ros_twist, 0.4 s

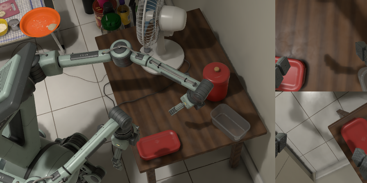R 547 95 191, 0 0 -100, 0 100 0, 116. L 622 407 132, -39 21 -90, 44 90 1, 116. Camera 1045 -505 1652, -33 48 -81, 88 47 -8

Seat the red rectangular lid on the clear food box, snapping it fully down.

right_twist: {linear: {x: 0.000, y: 0.000, z: 0.000}, angular: {x: 0.00, y: 0.00, z: 0.00}}
right_gripper: {position: 0.116}
left_twist: {linear: {x: -0.047, y: -0.198, z: -0.070}, angular: {x: 0.00, y: 0.02, z: 1.67}}
left_gripper: {position: 0.116}
